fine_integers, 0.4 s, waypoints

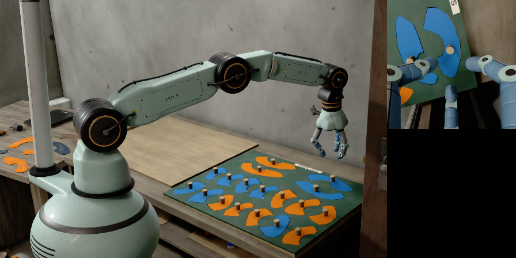R 665 -271 122, 7 -1 -100, 67 -74 6, 43, tips 0 -30 146, 26 15 146, -25 14 146. Base. Camera -707 -1081 817, 64 68 -36, 71 -70 -6
66491,-27053,12205,28914,11252,1003,4332,0,-2979,14608,2607,1495,14615,-2530,1447,14617,0,0,0

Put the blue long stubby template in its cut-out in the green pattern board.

62208,-27021,18647,28950,11262,940,4422,0,-2993,14606,2641,1519,14611,-2553,1465,14613,-2,-4,-1
